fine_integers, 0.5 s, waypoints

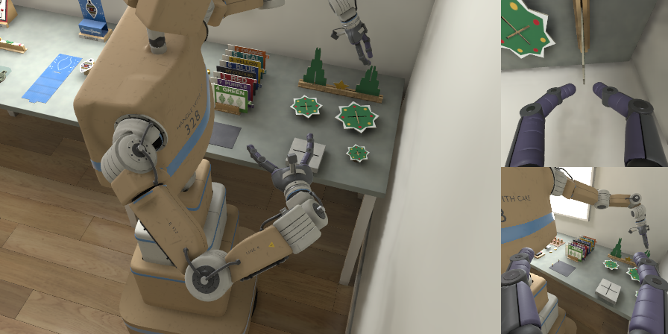R 329 -88 390, -36 93 -7, 93 36 5, 126, tips 0 -74 146, 0 74 147. L 559 550 185, 53 -4 -85, 13 99 3, 21, tips 0 19 146, 0 -19 146. Base. Camera 400 -905 1293, -11 63 -77, 98 17 0
32920,-8765,39000,-9405,-14529,-9486,12610,0,-7438,14612,0,7362,14675,55922,55040,18457,1784,25794,-86,2123,0,1885,14591,0,-1898,14643,0,0,0

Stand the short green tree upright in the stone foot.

32946,-8768,39000,-9412,-14527,-9473,12610,0,-7436,14613,0,7360,14675,57825,55055,12359,1711,25751,59,1168,0,1728,14595,0,-1620,14610,9,15,1
